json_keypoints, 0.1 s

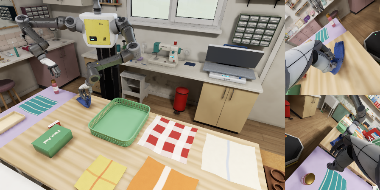R 437 -303 1032, 0 1 -100, 27 96 1, 37, tips 14 24 134, 25 77 135, 7 78 135, -11 78 131. L 610 21 942, 2 8 -100, 23 97 8, 2, tips 18 -44 132, 25 -62 135, 6 -62 134, -11 -59 132. Base. Camera 1617 495 1658, -83 -5 -55, -7 100 2
{"right": {"points": [437.3, -303.4, 1151.9, 429.9, -330.2, 1031.7, 445.1, -274.9, 1032.1], "thumb": [14.2, 23.9, 134.3], "index": [24.7, 77.2, 135.1], "middle": [6.7, 77.7, 135.5], "ring": [-11.3, 78.0, 131.4]}, "left": {"points": [608.0, 12.1, 1062.0, 612.5, 31.7, 943.2, 607.6, 10.8, 941.5], "thumb": [17.6, -44.0, 132.4], "index": [24.8, -61.8, 134.8], "middle": [5.9, -61.6, 134.4], "ring": [-11.1, -58.6, 131.7]}, "base": [0.0, 0.0, 0.000]}

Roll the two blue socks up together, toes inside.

{"right": {"points": [437.4, -303.2, 1152.0, 430.0, -330.1, 1031.8, 445.2, -274.7, 1032.2], "thumb": [13.8, 23.8, 134.3], "index": [24.7, 77.3, 135.1], "middle": [6.7, 77.7, 135.4]}, "left": {"points": [609.0, 13.7, 1066.8, 613.7, 33.1, 948.1, 609.8, 13.5, 946.4], "thumb": [17.6, -55.0, 128.4], "index": [23.6, -53.6, 131.8], "middle": [5.9, -57.7, 133.3], "ring": [-11.1, -57.9, 131.7]}}
